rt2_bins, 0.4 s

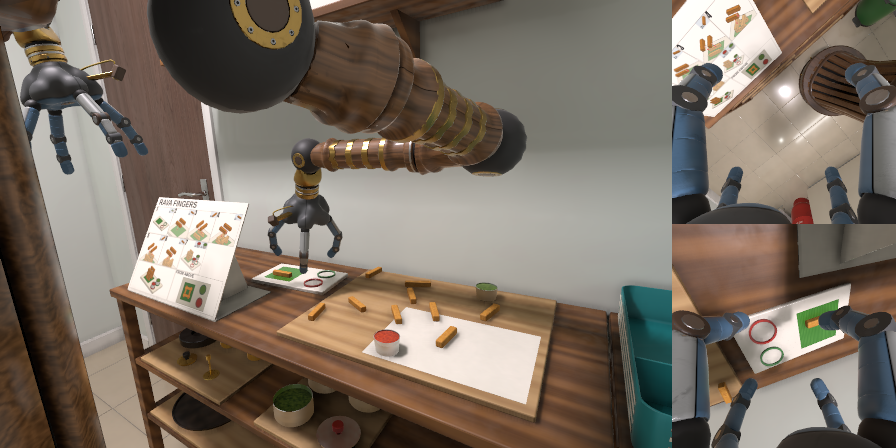R 694 -28 113, 28 22 -93, 90 27 33, 124, tips 0 -72 179, 72 0 179, 0 72 179, -72 0 179. L 367 281 404, 9 -16 -98, -25 -96 14, 195, tips 0 110 179, 110 0 179, 0 -110 179, -110 0 179. Camera -201 -402 411, 93 29 -23, 28 -96 -6

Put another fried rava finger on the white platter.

0 101 70 130 94 119 96 92 128 128 128 128 128 128 128 128 128 128 128 128 128 128 128 128 128 128 0 128 128 128 128 128 128 128 128 128 128 128 128
